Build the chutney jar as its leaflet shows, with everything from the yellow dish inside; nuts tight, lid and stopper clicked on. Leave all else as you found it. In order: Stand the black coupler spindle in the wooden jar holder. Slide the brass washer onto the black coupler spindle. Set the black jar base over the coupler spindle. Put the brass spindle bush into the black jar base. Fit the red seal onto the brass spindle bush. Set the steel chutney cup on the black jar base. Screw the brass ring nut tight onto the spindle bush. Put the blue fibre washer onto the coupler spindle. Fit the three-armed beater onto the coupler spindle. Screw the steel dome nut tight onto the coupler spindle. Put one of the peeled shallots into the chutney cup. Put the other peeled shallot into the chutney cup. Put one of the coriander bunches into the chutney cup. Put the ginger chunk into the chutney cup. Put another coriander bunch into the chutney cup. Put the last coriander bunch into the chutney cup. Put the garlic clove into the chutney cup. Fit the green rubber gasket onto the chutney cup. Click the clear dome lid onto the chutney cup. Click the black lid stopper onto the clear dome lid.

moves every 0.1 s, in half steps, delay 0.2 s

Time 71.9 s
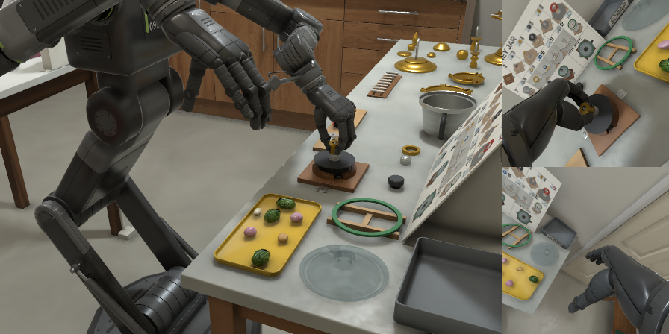C527 R488566423500600499590500457096t515488623i521606624m504606625r487607622l472604602e396552423 L542628522509599504425504566011t515467624i523440625m506443625r490458558l479459552e530585615

L499498501
hold
hold
Lt501495499i500502500m500502500
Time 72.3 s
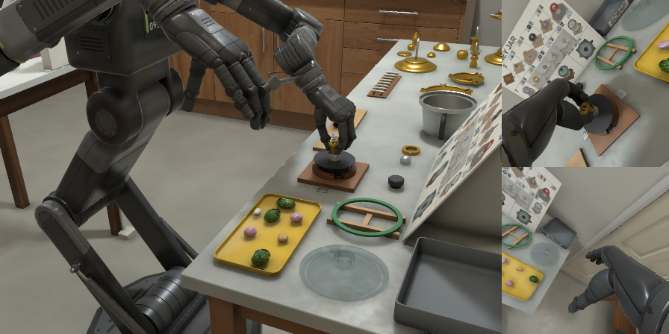C527 R488566423500600499590500457096t515488623i521606624m504606625r487607622l472604602e396552423 L542628522509599504425504566011t515467625i523440625m506443625r490458558l478459553e530585615

Lt500498500i500501500m500501500
Lt500501500i500499500m500499500
Lt500502500
Lt500502500i500498500m500498500
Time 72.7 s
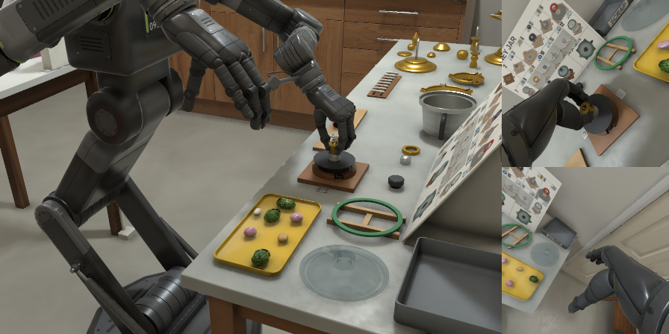C527 R488566423500600499590500457096t515488623i521606624m504606625r487607622l472604602e396552423 L542628522509599504425504566011t515467625i524439625m506442625r490458558l478459553e530585615

Lt500503500i500497500m500497500
Lt500506500i500494500m500492500r500501501l500500501
Lt500507500i500492500m500489500r500500502l501501504
Lt500505499i500494500r500500502
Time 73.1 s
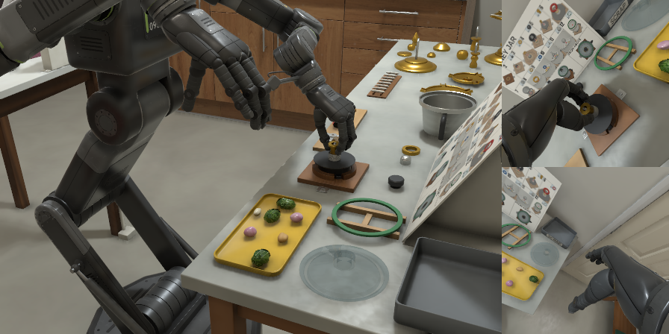C527 R488566423500600500590500457096t515488623i521606624m504606625r487607622l472604602e396552423 L542628522509599504425504566017t515470625i524436625m506439625r490458558l478459553e530585615

Li500498500m500496500r500503504l500500503
Lr500503504l500500503
Lr500502504l500500502
hold
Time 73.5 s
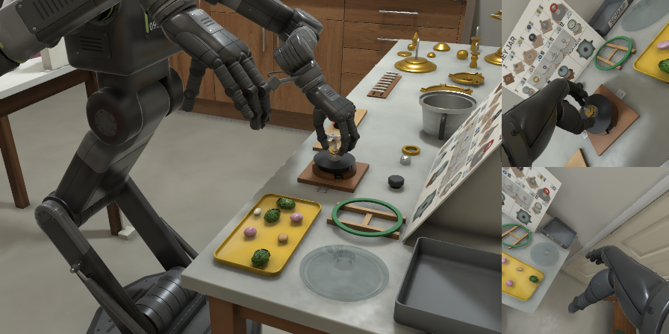C527 R488566423500600499590500457096t515488623i521606624m504606625r487607622l472604602e396552423 L542628522509599504425504566031t515476624i524430625m506430625r490460562l478460556e530585615

Ll501500501
Lr500499501
Lr500499501
Lr500499501l500501501
hold
L499494501t500506500i500493500m500494500
L499482501t500512500i500488500m500488500
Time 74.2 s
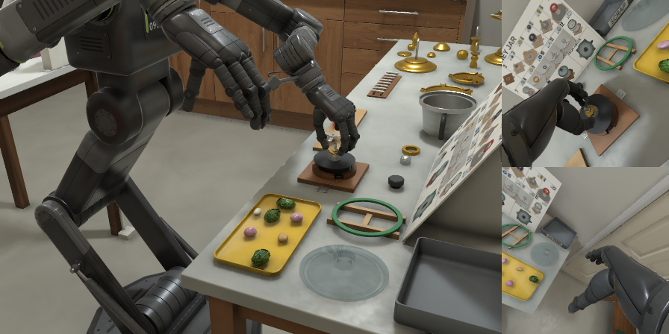C527 R488566423500600500590500457096t515488623i521606624m504606625r487607622l472604602e396552423 L542628522509599504425504566031t515476624i523431625m506430625r490460566l479461559e530585615

L503472514500498500500t500516500i500484500m500485500
L510466535499496501500
L514472565499494504500
L520480591499494504500
